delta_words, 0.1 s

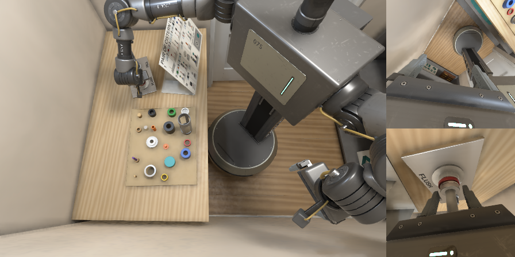R -344 985 639, -19 85 50, -93 0 -36, 56. L 263 574 30, 8 99 7, -42 -3 91, 110. Base. Camera 1045, -5 94 33, 100 5 0

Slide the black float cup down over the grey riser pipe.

R up 9 L right 0 B500500500
